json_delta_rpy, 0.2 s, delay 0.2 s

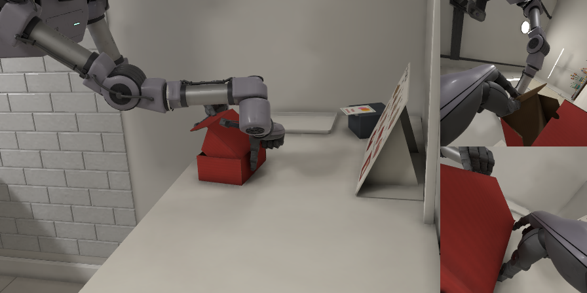R 593 -4 51, -15 30 -94, 21 94 27, 64, tips 15 -7 125, 25 100 125, 5 43 74, -11 40 66, -27 38 59. L 460 65 142, 45 -87 -18, 24 32 -92, 0, tips 15 -38 124, 21 -51 126, 5 -45 62, -12 -43 55, -28 -40 51. Base. Camera 852 -1404 588, -24 91 -34, 97 23 -8

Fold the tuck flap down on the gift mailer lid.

{"right": {"index": {"index_x": 0.1, "index_y": -0.7, "index_z": 1.0}}, "left": {"position": {"x": 3.8, "y": -0.3, "z": 1.1}, "rotation": {"roll": -0.2, "pitch": -0.3, "yaw": 0.1}}}
